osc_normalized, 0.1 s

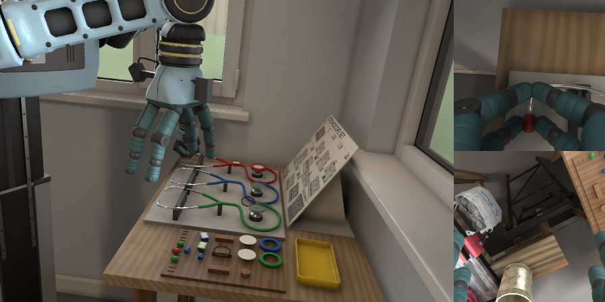R 535 -69 334, 0 0 -100, 0 100 0, 112, tips 19 -66 131, 19 66 131, -19 66 131, -19 -66 131. L 20 627 50, -24 40 -88, 86 51 0, 0, tips 19 8 128, 19 -4 127, -19 -12 130, -19 12 130. Base. Camera 869 -473 522, -49 81 -31, 83 54 9

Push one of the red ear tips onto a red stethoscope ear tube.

[0.000, 0.000, 0.000, 0.000, 0.000, 0.000, -1.00, 0.000, 0.000, 0.000, 0.000, 0.000, 0.000, 0.000, 0.000, 0.000, 0.000, 0.000, 0.000, -0.002, 0.004, 0.001, 0.000, 0.000, 0.000, 1.00, 0.000, 0.000, 0.000, 0.000, 0.000, 0.000, 0.000, 0.000, 0.000, 0.000, 0.000, 0.000, 0.000, 0.000, 0.000]
